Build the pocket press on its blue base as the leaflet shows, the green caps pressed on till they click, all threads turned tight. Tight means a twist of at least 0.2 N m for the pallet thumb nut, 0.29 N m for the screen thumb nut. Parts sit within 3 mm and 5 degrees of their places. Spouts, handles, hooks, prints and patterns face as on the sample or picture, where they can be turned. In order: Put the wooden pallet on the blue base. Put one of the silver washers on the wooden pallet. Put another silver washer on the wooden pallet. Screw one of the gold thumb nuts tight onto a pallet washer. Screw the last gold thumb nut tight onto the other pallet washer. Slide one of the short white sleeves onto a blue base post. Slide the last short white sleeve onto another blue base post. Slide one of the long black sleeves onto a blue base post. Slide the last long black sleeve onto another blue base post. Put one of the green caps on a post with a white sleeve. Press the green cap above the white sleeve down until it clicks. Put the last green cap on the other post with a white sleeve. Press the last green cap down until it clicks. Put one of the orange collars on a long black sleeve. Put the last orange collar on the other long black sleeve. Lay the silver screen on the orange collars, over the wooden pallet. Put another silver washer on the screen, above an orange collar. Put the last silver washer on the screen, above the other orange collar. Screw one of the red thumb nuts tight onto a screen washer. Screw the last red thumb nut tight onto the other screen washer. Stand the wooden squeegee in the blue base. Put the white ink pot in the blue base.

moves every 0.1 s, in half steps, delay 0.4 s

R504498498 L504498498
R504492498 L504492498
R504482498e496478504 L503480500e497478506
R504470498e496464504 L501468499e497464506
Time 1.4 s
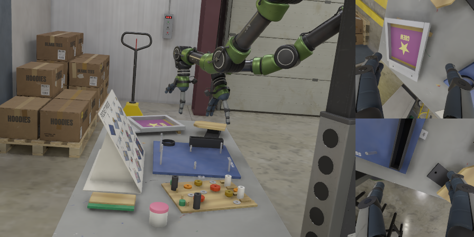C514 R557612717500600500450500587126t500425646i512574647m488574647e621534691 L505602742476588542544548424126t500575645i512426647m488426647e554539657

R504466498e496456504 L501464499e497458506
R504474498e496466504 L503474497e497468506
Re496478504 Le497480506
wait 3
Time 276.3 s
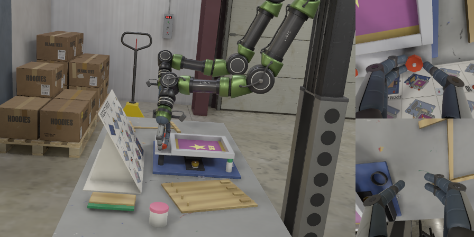C514 R491611735500600500495500600040t500471645i512528647m488528646e576552744 L494623632500600500475500403031t500525645i512476646m488478646e583553636

L506498497499572501500t500474488i500526490m500519492
L504498496499556501500t500471486i500528488m500521491
hold
Li500529488
L506498494499510501500t500472486
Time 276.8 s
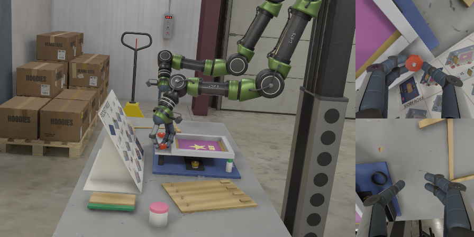C514 R490611735500600500495500600040t500471645i512528647m488528646e576552744 L494623632500600501429501430025t500521643i512477646m488482645e592556634

hold
hold
hold
L506496494t500478491i500522492m500516494
Lt500492497i500508498m500505498
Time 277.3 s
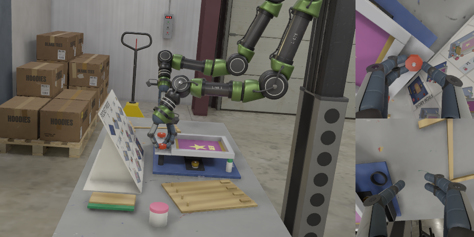C514 R491611735500600500495500600040t500471645i512528647m488528646e576552744 L494623632500600500417500444024t500521643i512476646m488482645e595556633

L506494494t500501500i500499500m500499500
Lt500502500i500498500m500498500
L506488494500502500500t500503500i500497500m500497500
L507482493500498500500
L517470480500488500500
L529460464500476500500t500499500m500502499
L549462437501458499500t500499500
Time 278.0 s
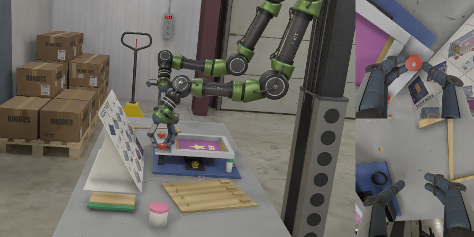C514 R490611735500600500495500600040t500471645i512528647m488528646e576552744 L494622632500600500416500445029t500523644i512475647m488479646e595556633

L569470414501442499500t500501501m500498500
L583480396500428500500t500503501m500496501
L588486388500422500500t500503501
L591488382500420500500t500503501m500497501
L591490382499418499500
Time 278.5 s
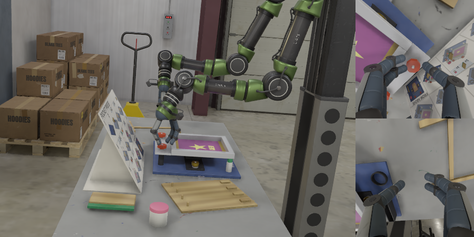C514 R491611735500600500495500600040t500471645i512528647m488528646e576552744 L498617627499600500422499437032t500524644i512473646m488478645e598557632

L592492381499418499500
L594492382499418499500m500499500
L592492383499418499500
L594492382499418499500
L592492383499418499500
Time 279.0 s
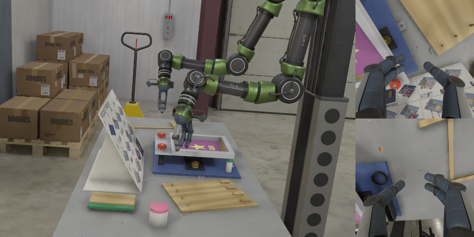C514 R491611735500600500495500600040t500471645i512528647m488528646e576552744 L514614606499600501462501408037t500527645i512473646m488474646e607558630

L594492382499420499500
L591492382499420499500
L591492382499420499500
L591492385499420499500
L587492389499424499500
